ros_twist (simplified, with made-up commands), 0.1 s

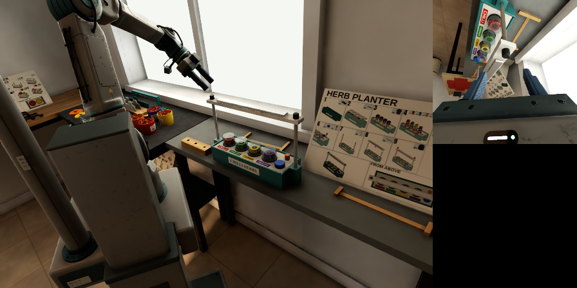R 362 -321 318, -31 -53 -79, 86 -51 1, 67. Base. Camera -617 -125 624, 85 -17 -50, -27 -95 -14

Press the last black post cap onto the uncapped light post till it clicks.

twist: {linear: {x: -0.073, y: 0.120, z: 0.094}, angular: {x: 0.00, y: -0.03, z: 0.01}}
gripper: {position: 0.084}
cmd_vel: {linear: {x: 0.000, y: 0.000}, angular: {z: 0.00}}
